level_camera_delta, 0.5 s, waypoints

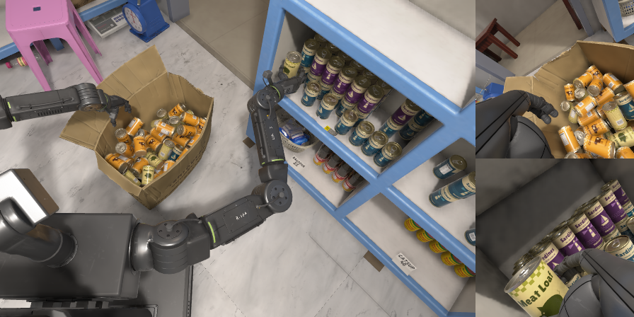R 234 729 725, 9 15 98, 100 0 -9, 47, tips 12 10 104, 20 70 105, 5 69 105, -9 36 47, -18 35 43. L -372 919 626, -8 99 -12, -40 -14 -90, 68, tips 13 1 104, 20 -80 106, 5 -80 105, -8 -34 56, -18 -33 50. Base. Camera 1364, 6 89 45, 100 -7 0

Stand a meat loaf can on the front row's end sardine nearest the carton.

R529513539499500499485t503535490i499483497m500481495r500500500l501499501 L500500500500500500499t500500500i500500500m500500500l501500499
